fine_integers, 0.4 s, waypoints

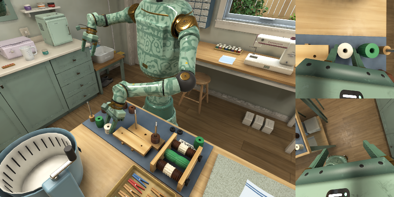R 434 -270 220, 43 8 -90, 19 -98 0, 110. L 564 271 32, 50 5 -87, 10 -99 0, 40. Base. Camera 728 828 650, -46 -64 -62, -81 59 0
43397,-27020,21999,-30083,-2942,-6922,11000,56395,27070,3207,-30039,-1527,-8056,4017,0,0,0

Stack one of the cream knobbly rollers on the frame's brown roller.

43387,-27023,22002,-30084,-2942,-6924,11000,56349,27137,6866,-30033,-1532,-8067,3019,-5,15,2
